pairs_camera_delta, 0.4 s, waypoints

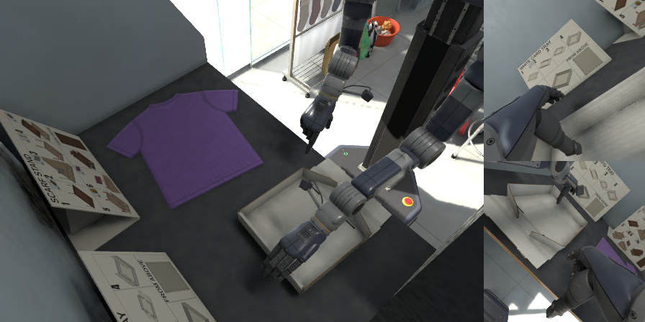R 237 -72 1140, 7 54 84, -62 68 -39, 72, tips 15 -13 123, 16 105 124, 6 43 74, -10 40 66, -21 39 60. L 99 260 942, -32 75 58, 73 -19 65, 96, tips 15 9 123, 21 -106 124, 4 -106 125, -12 -107 121, -28 -104 103. Base. Camera 1738, -4 -58 -82

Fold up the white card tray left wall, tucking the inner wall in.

R: position x=+0 y=+0 z=+0 grip=-1 thumb thumb_x=+0 thumb_y=+1 thumb_z=+0 index index_x=+0 index_y=-1 index_z=+0 middle middle_x=+0 middle_y=+0 middle_z=+0 ring ring_x=+0 ring_y=+0 ring_z=-1 little little_x=+0 little_y=+0 little_z=+0 | L: position x=+0 y=-17 z=-23 rotation rx=-0.2 ry=-0.1 rz=+0.1 thumb thumb_x=+0 thumb_y=+3 thumb_z=+0 index index_x=+0 index_y=+0 index_z=+0 middle middle_x=+0 middle_y=+0 middle_z=+0 ring ring_x=+0 ring_y=+0 ring_z=+0 little little_x=+0 little_y=-1 little_z=+0
